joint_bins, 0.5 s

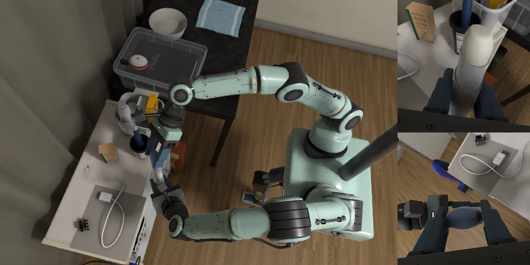R joints -36 52 -22 51 33 59 148, 539 150 266, 19 62 -76, 68 -64 -36, 48. L joints 5 35 -16 97 75 45 45, 523 180 125, 52 -64 -56, -80 -60 -7, 32. Torso joints 325. Camera 405 433 1068, 3 -45 -89, -97 -22 8

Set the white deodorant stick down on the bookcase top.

134 112 133 181 132 97 100 104 133 139 131 111 135 130 132 59 128
